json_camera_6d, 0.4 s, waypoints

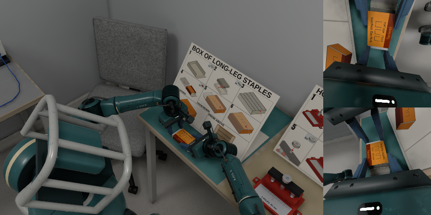R 107 133 1321, -55 -7 84, 75 -48 45, 55. L 56 86 1354, 11 62 78, -82 50 -28, 39. Base. Camera 1076, 0 -68 -73
{"right": {"position": [0.107, 0.133, 1.321], "rotation": [-0.371, -0.872, -0.319, 0.752, -0.484, 0.448], "gripper": 0.055}, "left": {"position": [0.056, 0.086, 1.354], "rotation": [0.565, 0.607, -0.559, -0.818, 0.500, -0.285], "gripper": 0.039}, "base": [0.000, 0.000, 0.000]}

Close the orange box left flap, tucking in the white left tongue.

{"right": {"position": [0.106, 0.133, 1.322], "rotation": [-0.370, -0.872, -0.320, 0.753, -0.484, 0.446], "gripper": 0.049}, "left": {"position": [0.057, 0.086, 1.350], "rotation": [0.588, 0.541, -0.601, -0.772, 0.598, -0.217], "gripper": 0.039}, "base": [0.000, 0.000, 0.000]}
